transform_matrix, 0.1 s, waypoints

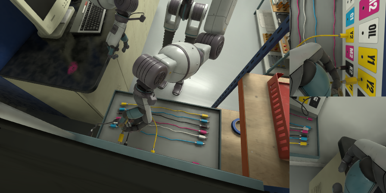R 530 -160 963, 0 -3 -100, 96 -27 1, 17, tips 24 32 133, 25 84 136, 9 54 93. L 879 94 1004, 77 -49 -41, 16 -47 87, 0, tips 25 -49 135, 28 -66 136, 9 -56 78. Base. Camera 947 270 1539, -38 -28 -88, -48 88 -7
right matrix: 0.271 0.963 -0.003 0.530 0.962 -0.271 -0.031 -0.160 -0.031 0.006 -1.000 0.963; gripper: 0.017; thumb: 0.024 0.032 0.133; index: 0.025 0.084 0.136; middle: 0.009 0.054 0.093
left matrix: 0.621 0.161 0.767 0.879 0.730 -0.475 -0.491 0.094 0.285 0.865 -0.412 1.004; gripper: 0.000; thumb: 0.025 -0.049 0.135; index: 0.028 -0.066 0.136; middle: 0.009 -0.056 0.078
base: 0.000 0.000 0.000

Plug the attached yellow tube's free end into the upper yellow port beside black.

right matrix: 0.279 0.960 -0.007 0.529 0.960 -0.279 -0.025 -0.160 -0.026 0.000 -1.000 0.963; gripper: 0.018; thumb: 0.024 0.031 0.134
left matrix: 0.629 0.161 0.761 0.883 0.725 -0.475 -0.499 0.095 0.282 0.865 -0.415 1.003; thumb: 0.027 -0.064 0.126; index: 0.031 -0.053 0.128; middle: 0.009 -0.056 0.077
